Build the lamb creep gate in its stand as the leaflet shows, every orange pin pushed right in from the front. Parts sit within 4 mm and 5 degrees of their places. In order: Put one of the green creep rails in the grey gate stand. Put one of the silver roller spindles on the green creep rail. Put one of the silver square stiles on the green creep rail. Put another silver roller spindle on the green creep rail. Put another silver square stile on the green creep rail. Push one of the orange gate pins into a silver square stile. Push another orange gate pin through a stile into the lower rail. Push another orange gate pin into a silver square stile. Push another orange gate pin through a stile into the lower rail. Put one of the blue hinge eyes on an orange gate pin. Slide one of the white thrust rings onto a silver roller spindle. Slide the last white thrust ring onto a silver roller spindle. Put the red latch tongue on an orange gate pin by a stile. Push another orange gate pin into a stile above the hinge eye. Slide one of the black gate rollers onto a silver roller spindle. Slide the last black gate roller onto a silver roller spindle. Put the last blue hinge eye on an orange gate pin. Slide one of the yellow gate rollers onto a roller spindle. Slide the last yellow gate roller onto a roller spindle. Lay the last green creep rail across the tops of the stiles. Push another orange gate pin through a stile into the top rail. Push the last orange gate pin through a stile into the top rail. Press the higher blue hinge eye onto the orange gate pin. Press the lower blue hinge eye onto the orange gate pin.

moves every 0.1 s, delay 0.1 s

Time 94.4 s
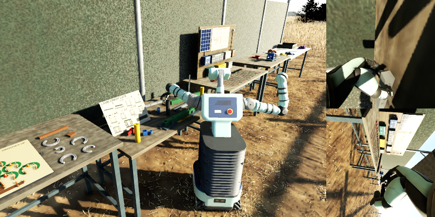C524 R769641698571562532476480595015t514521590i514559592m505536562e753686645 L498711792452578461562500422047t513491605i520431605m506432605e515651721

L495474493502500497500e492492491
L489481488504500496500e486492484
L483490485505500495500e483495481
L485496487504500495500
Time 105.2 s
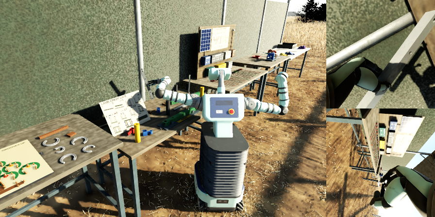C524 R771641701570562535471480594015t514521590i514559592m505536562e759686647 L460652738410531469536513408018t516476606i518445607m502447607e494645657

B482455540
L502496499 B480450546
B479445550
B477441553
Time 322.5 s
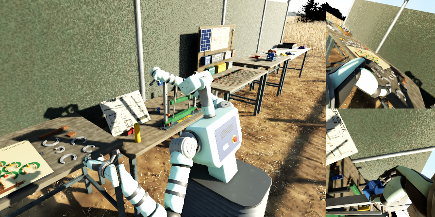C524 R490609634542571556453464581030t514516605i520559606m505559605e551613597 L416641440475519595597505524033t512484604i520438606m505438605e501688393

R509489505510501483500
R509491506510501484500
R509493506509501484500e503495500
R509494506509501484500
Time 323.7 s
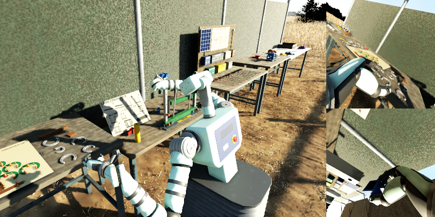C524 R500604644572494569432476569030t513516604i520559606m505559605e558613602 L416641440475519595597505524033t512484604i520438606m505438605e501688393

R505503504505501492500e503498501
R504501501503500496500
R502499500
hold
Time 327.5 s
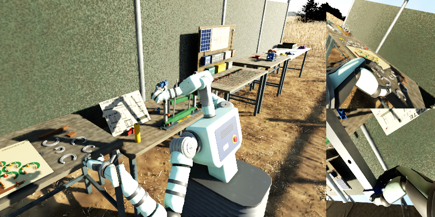C524 R499624645567474570428500569030t512516604i520559606m505559605e558620604 L416641440475519595597505524033t512484604i520438606m505438605e501688394

R502532500
R502538499e495521500
R502540499e494522499
R502540500e494524498
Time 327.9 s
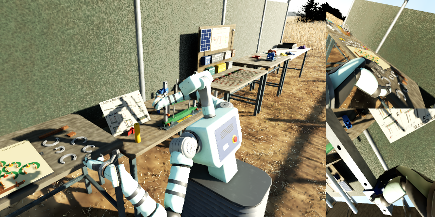C524 R499640645567474570428500569030t512516604i520559606m505559605e557630604 L416641440475519595597505524033t512484604i520438606m505438605e501688393

R502540500e493524496
R502540500e493524495
R502541499e492524493
R502541499e492524492
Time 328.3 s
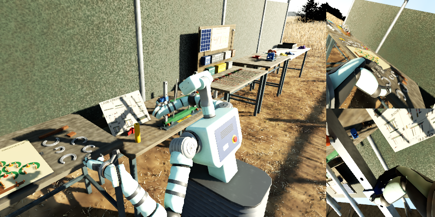C524 R499659645567474570428500569030t512516604i520559606m505559605e554641602 L416641440475519595597505524033t512484604i520438606m505438605e501688393

R502540500e492523491
R502538500e491523490
R502532499e492520489
R502525499e493516490
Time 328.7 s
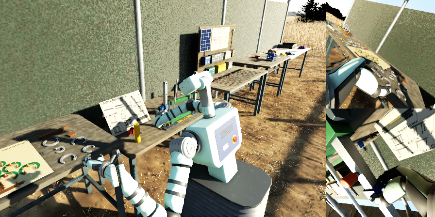C524 R499677645567474569428500569030t512516604i520559606m505559605e551651598 L416641440475519595597505524033t512484604i520438606m505438605e501688393

R502517499e494511492
R501510500
R502503500
hold
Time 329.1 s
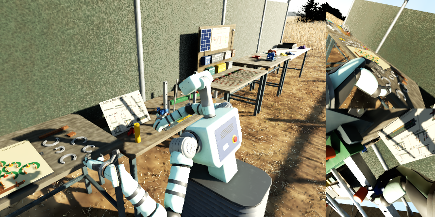C524 R499683645567474570428500569030t512516604i520559606m505559605e550654596 L416641440475519595597505524033t512484604i520438606m505438605e501688393

R502498500
hold
Rt501514497i500493498m500494498
Rt501506499i500497499m500497499
Rt500499500i499500500m500501500
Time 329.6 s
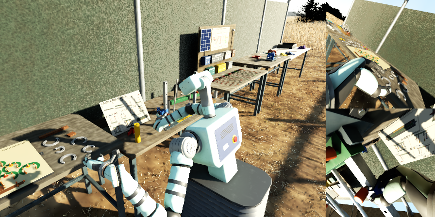C524 R499683645567474570428500569031t513516604i520559605m505559605e550654596 L416641440475519595597505524033t512484604i520438606m505438605e501688393

Ri499501500
Rt499499500i500502500m500502500
Rt499498500i500502500m500502500
Rt499496500i500504500m500504500
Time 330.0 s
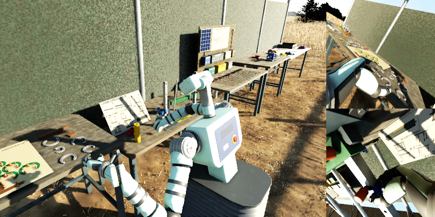C524 R499683645567474570428500569035t513514604i520561606m505562605e550654596 L416641440475519595597505524033t512484604i520438606m505438605e501688393

Rt500494500i500508500m500508500
Rt500497500
Rm500504500
R501499499
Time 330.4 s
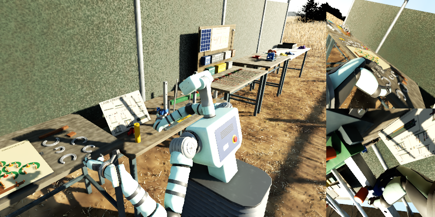C524 R499683645567474570428500569047t512510604i520569606m505569605e550654596 L416641440475519595597505524033t512484604i520438606m505438605e501688393

R497501494
R490503487
R485505481
R483506478
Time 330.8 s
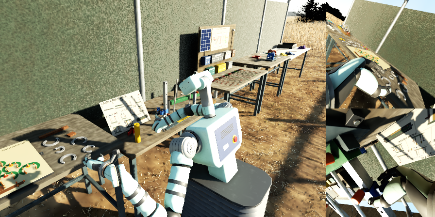C524 R495685640567474570428500569047t512510604i520569606m505569605e545657591 L416641440475519595597505524033t512484604i520438606m505438605e501688393

R488504484
R496500494
R501498499
hold
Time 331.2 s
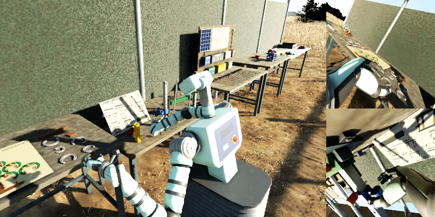C524 R491686636567474570428500569047t512510604i520569606m505569605e542659587 L416641440475519595597505524033t512484604i520438606m505438605e501688393

hold
Rt500499500i500502500m500499499
Rt500494501i498507501m499487494
Rt500487500i495514500m499475481
Rt501483499i495516498m500472467
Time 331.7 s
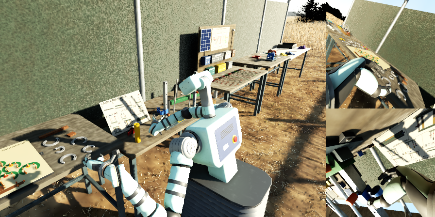C524 R491686636567474570428500569050t512504605i518577606m505555598e542659587 L416641440475519595597505524033t512484604i520438606m505438605e501688393

Rt500486498i495512497m500482466
Ri498507498m500493481
Ri498503499m501498490
hold
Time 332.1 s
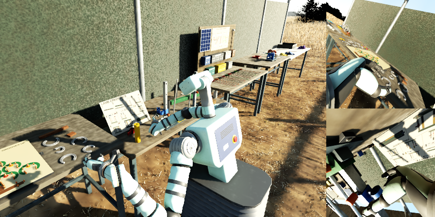C524 R491686636567474570428500569061t512490603i513589604m505537566e542659587 L416641440475519595597505524033t512484604i520438606m505438605e501688393

Rt500499500
R502499498499500502500t500510501i500489502
R503501494496499505500t500516501i500484502m500500499
R506504490492499508500t500515501i500484501
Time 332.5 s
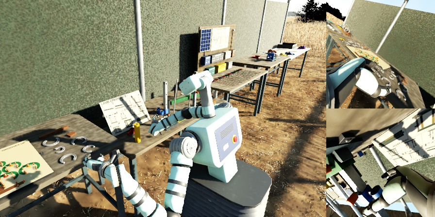C524 R491687635567478571427499569047t512498605i513580605m506536563e543659588 L416641440475519595597505524033t512484604i520438606m505438605e501688393

R508507487489499511500t500512500i500489500e509499510
R509508485488499513500t500504500i500496500
R511507485487501514500t500503500
R513506486487502514500t500503500i500497500
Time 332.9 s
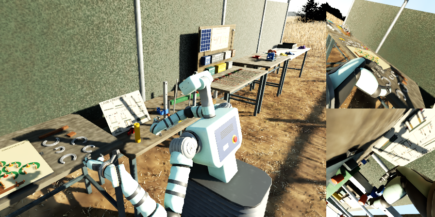C524 R494691629568505573427498568033t512508605i513570605m505536562e549660593 L416641440475519595597505524033t512484604i520438606m505438605e501688393

R514507487487502514500t501509499i501491499m500500498
R515507489488503514500t501500500i500499500m499500500
R516506491488504514500t500499500m500500501e516511506
R517505491488505514500m500500501e518511506
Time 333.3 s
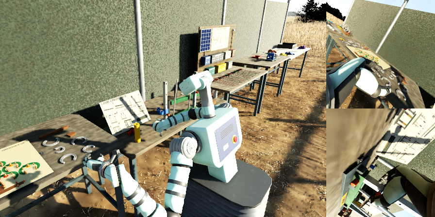C524 R500696623566534567430495572028t513511604i513567605m505536562e557666597 L416641440475519595597505524033t512484604i520438606m505438605e501688393

R519505492489505514500
R520506494489505514500
R521506495489506514500
R523505496489507514500
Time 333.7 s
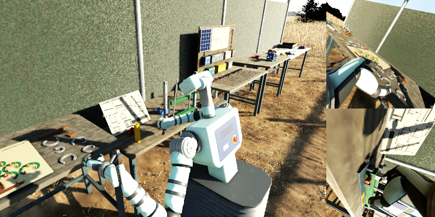C524 R508700620561559554437493578030t513510604i513568605m505536562e568673599 L416641440475519595597505524033t512484604i520438606m505438605e501688393

R524505496490507514500e526512504
R524505498491507515500e527508506
R525505499491507515500e529506505
R526505499491507514500
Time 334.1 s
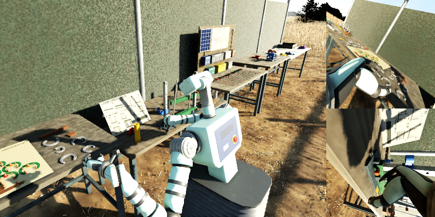C524 R518704618549578538448492585030t513510604i513569605m505536562e581678601 L416641440475519595597505524033t512484604i520438606m505438605e501688393

R527505500491507514500
R528506501492508515500
R529506502492508516500
R530507503492508516500
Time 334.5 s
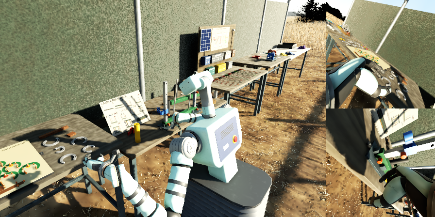C524 R530707618532592522460492591030t513510604i513569605m505536562e598677602 L416641440475519595597505524033t512484604i520438606m505438605e501688394

R531506503493508515500
R531506503493507515500
R531507504493507516500e548484497
R531508504494508516500e547482494
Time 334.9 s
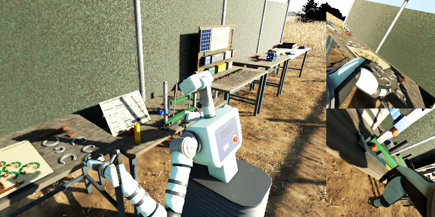C524 R543711619510599510472493596030t513510604i513569605m505536562e620672601 L416641440475519595597505524033t512484604i520438606m505438605e501688394

R530509504495508515500
R529509503495507515500
R529509503495507516500
R528510503496507516500
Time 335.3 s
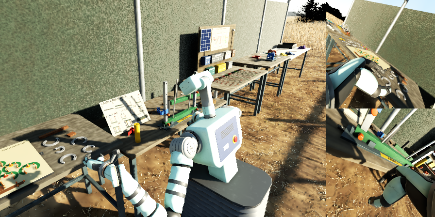C524 R555715620486599503485495599030t513510604i513569605m505536562e639663595 L416641440475519595597505524033t512484604i520438606m505438605e501688394

R528511503497506515500
R528514502497506516500
R528517501496507517500
R526517500497506515500
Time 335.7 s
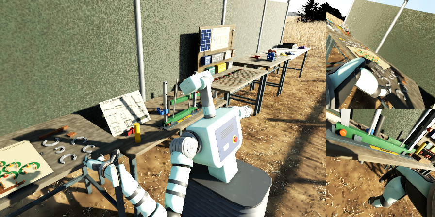C524 R566722621462593501496498600030t513510604i513569605m505536562e654658585 L416641440475519595597505524033t512484604i520438606m505438605e501688394

R520514499498505512500
R512509498499504508500
R505504499500502504500
hold
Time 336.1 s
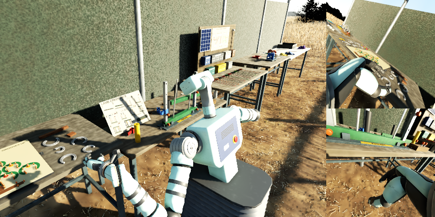C524 R572726620451587501501499600030t513510604i513569605m505536562e660661576 L417641440475519595597505524033t512484604i520438606m505438605e500688394

hold
R501499499
R501497499 L501496499e503494495
R500490500e502508488 L502490498e511479484
R500481500e503514477 L503482498501500501500e516464477
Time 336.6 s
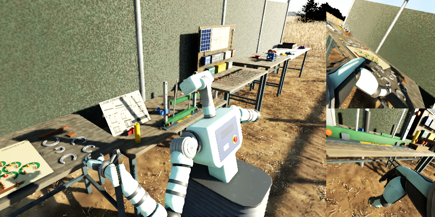C524 R572725620451587502501499600030t513510604i513569605m505536562e660663574 L416640440475519595597505524033t512484604i520438606m505438605e502683390

R501475500501500501500e501511475 L503476498e515456476
R501472500e499506477 L502472498e510453478
R501473500e497502481 L501473499e506456482
R500478499e496499485 L500479500e505464487
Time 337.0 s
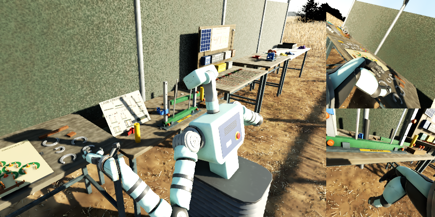C524 R572714621450587502501498600030t513510604i513569605m505536562e660665564 L417629439475518595597506524033t512484604i520438606m505438605e507663380

R500482500e495497488 L499482500e504470491
R500481500e495496488 L500480500e503468490
R501481499e494495488 L501480500e503468490
R501481499e493496487 L501481500e503468490
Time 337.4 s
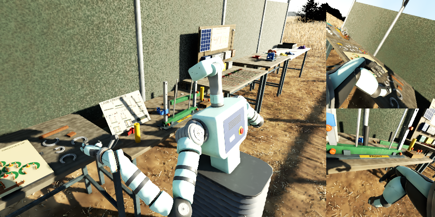C524 R572705621450587502501498600030t513510604i513569605m505536562e658663559 L417620440475518595597506524033t512484604i520438606m505438605e509649376

R501484499499500499500e491498485 L500484500499500500500e503469491
R501491500e489501484 L500490501499500499500e503474493
R501497500e492504488 L500497501e502484495
Re497504495 Le501494497
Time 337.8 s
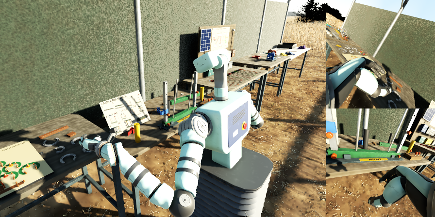C524 R572700620451587501501499600030t513510604i513569605m505536562e654663553 L417615440475519595597505524033t512484604i520438606m505438605e510638373

R500499500
L500497500
hold
hold
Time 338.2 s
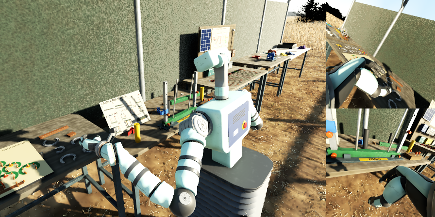C524 R572701620451587501501499600030t513510604i513569605m505536562e653664552 L416616440475519595597505524033t512484604i520438606m505438605e510638372

B499496502
B498491505
B497487507
B496482509
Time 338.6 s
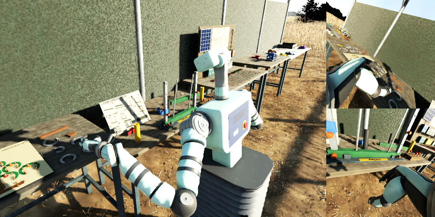C524 R572700621451587501500499600030t513510604i513569605m505536562e655664555 L418616439474519595597505525033t512484604i520438606m505438605e514638373

B495476512
B494472514
B493468516
B493463519
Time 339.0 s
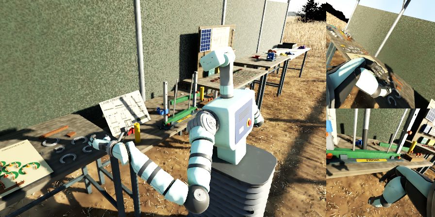C524 R576701628451587499496499600030t513510604i513569605m505536562e662664566 L430616440471519594596505529033t512484604i520438606m505438605e529638378

B492459521
B491455523
B490451525
B490448527
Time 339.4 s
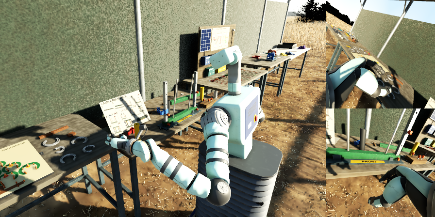C524 R581700639451587496490499599030t513510604i513569605m505536562e672664584 L448616442464519591593505535033t512484604i520438606m505438605e552638387

B489445528
B489441530
B488438531
B488436532
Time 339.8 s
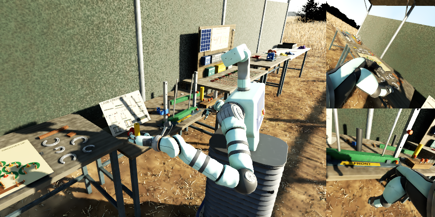C524 R587700654452587491481499598030t513510604i513569605m505536562e683664608 L472616445456519588590505544033t512484604i520438606m505438605e581638401

B488434534
B488433535
B487431535
B486430536
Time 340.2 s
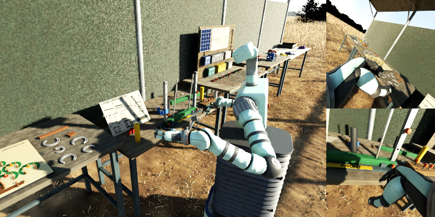C524 R592701673453587486470499596030t513510604i513569605m505536562e692664637 L500615453447519583585505553033t512484604i520438606m505438605e614638421

B487429536
B487429536
B487429536
B487429536
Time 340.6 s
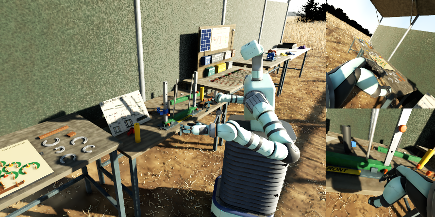C524 R596701693455587481460499592030t513510604i513569605m505536562e699664669 L529615465438519576578505562033t512484604i520438606m505438605e645638445

B487429536
B487430535
B487432535
B487434534
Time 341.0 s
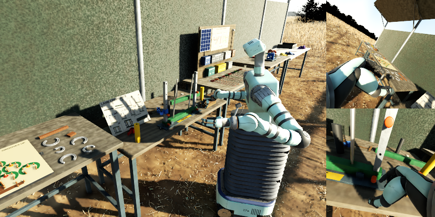C524 R597701714457587476450499587030t513510604i513569605m505536562e702664701 L556615479430519569571505570033t512484604i520438606m505438605e674638472

B488436533
B488438532
B489440530
B489443529
